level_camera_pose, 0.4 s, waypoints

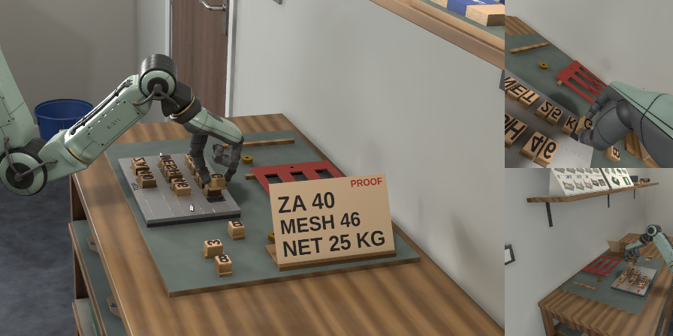R -36 731 1586, 2 100 1, 95 -3 30, 13, tips 20 33 148, 20 78 150, 8 54 76, -14 52 68. Base. Camera 819, 2 41 91, 100 -5 0
R491683647502600501595497530013t500500500i500500500m500500500r500500500 B500500500

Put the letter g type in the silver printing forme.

R491684646502600501595498530000t501515496i502486496m500500501r500499500 B501500500
